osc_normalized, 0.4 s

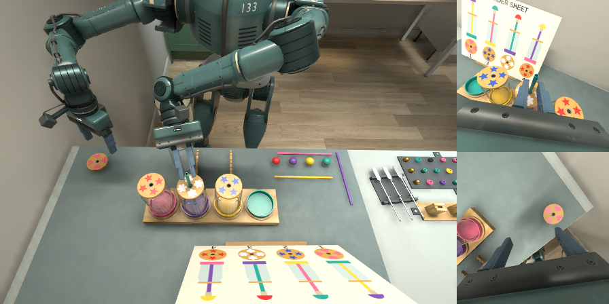R 483 -291 164, 17 -4 -98, -26 -97 0, 86. L 545 8 224, 76 41 -50, 48 -88 0, 17. Base. Camera 770 156 726, -52 -11 -84, -24 97 2

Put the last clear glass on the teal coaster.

[0.000, 0.000, 0.000, 0.000, 0.000, 0.000, -0.57, -0.005, -0.002, 0.062, 0.000, 0.000, 0.000, 0.61, 0.000, 0.000, 0.000]
